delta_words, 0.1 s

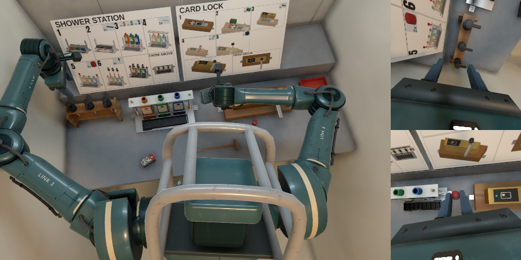R 57 904 490, -15 84 52, 96 -1 29, 19. L -448 835 475, 1 100 1, 15 1 -99, 58. Base. Camera 1089, 0 94 35, 100 0 0

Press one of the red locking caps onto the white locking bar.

R left 47 away 7 tipaway 1 cw 6 tipleft 1 close 10 L right 0 B500500500
